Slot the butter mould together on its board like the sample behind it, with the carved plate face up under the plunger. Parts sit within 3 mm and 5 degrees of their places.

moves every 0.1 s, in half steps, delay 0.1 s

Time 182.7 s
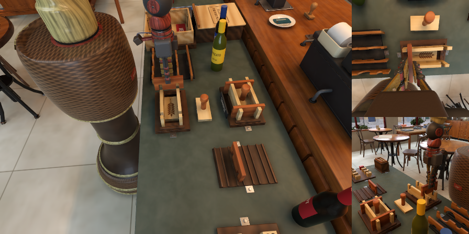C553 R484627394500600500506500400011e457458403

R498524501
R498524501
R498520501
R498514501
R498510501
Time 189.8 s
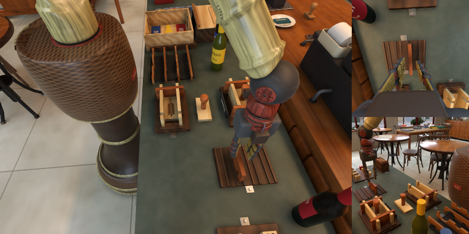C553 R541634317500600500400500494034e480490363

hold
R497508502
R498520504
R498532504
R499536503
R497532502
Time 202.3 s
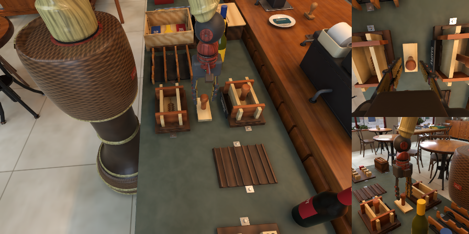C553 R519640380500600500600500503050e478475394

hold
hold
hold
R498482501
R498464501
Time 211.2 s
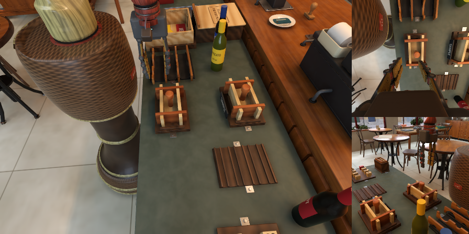C553 R478603378499600500600501507050e433443403

done
